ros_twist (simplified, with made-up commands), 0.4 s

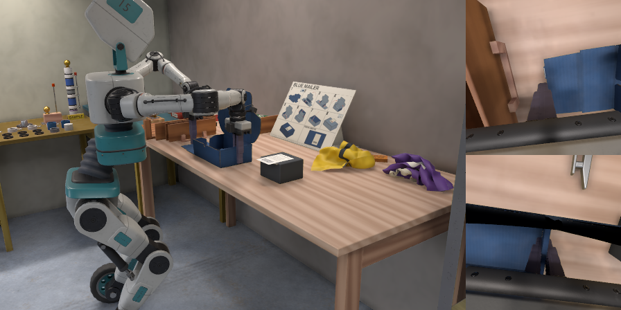R 489 -192 20, 0 0 -100, 22 -97 0, 9. L 391 189 14, 0 1 -100, 23 -97 -1, 0. Base. Camera -41 -1755 536, 30 91 -29, 95 -31 -2

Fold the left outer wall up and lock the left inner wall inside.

right_twist: {linear: {x: 0.000, y: 0.000, z: 0.000}, angular: {x: 0.00, y: 0.00, z: 0.00}}
right_gripper: {position: 0.008}
left_twist: {linear: {x: 0.007, y: -0.032, z: 0.087}, angular: {x: 0.00, y: 0.00, z: 0.00}}
left_gripper: {position: 0.000}
cmd_vel: {linear: {x: 0.000, y: 0.000}, angular: {z: 0.000}}
